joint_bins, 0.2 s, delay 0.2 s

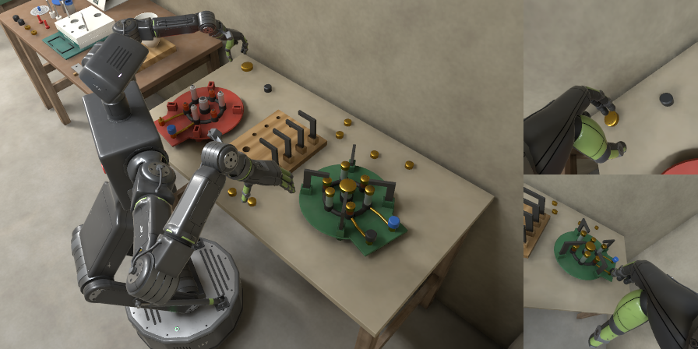R joints 62 108 -23 133 -76 82 -145, 297 -360 1154, 1 0 -100, 100 -1 1, 96, tips 15 -12 123, 21 106 124, 4 106 125, -13 107 122, -28 104 102. L joints 91 75 -92 92 66 -59 43, 536 478 977, 3 -1 -100, -94 -34 -3, 55, tips 15 -12 124, 24 -82 125, 6 -82 125, -10 -40 66, -22 -39 60. Torso joints 410. Base. Camera 36 -1053 2082, 22 61 -76, 91 -41 -6

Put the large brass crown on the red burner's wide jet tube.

128 128 128 128 128 128 128 255 128 128 128 128 128 128 128 128 128 128 128 128 128 128 128 114 102 127 75 127 138 136 159 128 128 128 128 128 128 128 128 128 128 128 128 128 128 128 128 128 128 128
